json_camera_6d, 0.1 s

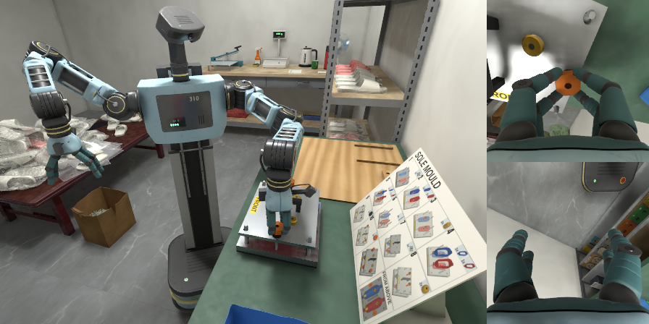R -519 38 812, 3 88 48, 97 -14 19, 112, tips 19 -66 131, 19 66 131, -19 66 131, -19 -66 131. L 91 175 705, 3 87 49, 1 49 -87, 13, tips 19 14 130, 19 -15 131, -19 -14 131, -19 15 130. Base. Camera 603, -3 -88 -48
{"right": {"position": [-0.519, 0.038, 0.812], "rotation": [-0.238, -0.461, 0.855, 0.971, -0.141, 0.194], "gripper": 0.112, "thumb": [0.019, -0.066, 0.131], "index": [0.019, 0.066, 0.131], "middle": [-0.019, 0.066, 0.131], "ring": [-0.019, -0.066, 0.131]}, "left": {"position": [0.091, 0.175, 0.705], "rotation": [0.999, -0.032, -0.008, 0.008, 0.485, -0.874], "gripper": 0.013, "thumb": [0.019, 0.014, 0.130], "index": [0.019, -0.015, 0.131], "middle": [-0.019, -0.014, 0.131], "ring": [-0.019, 0.015, 0.130]}, "base": [0.000, 0.000, 0.000]}

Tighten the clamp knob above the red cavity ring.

{"right": {"position": [-0.519, 0.038, 0.812], "rotation": [-0.238, -0.461, 0.855, 0.971, -0.141, 0.194], "gripper": 0.112, "thumb": [0.019, -0.066, 0.131], "index": [0.019, 0.066, 0.131], "middle": [-0.019, 0.066, 0.131], "ring": [-0.019, -0.066, 0.131]}, "left": {"position": [0.091, 0.174, 0.705], "rotation": [0.983, 0.064, -0.173, -0.183, 0.477, -0.860], "gripper": 0.000, "thumb": [0.018, -0.003, 0.122], "index": [0.019, 0.012, 0.117], "middle": [-0.019, 0.012, 0.117], "ring": [-0.019, -0.012, 0.116]}, "base": [0.000, 0.000, 0.000]}
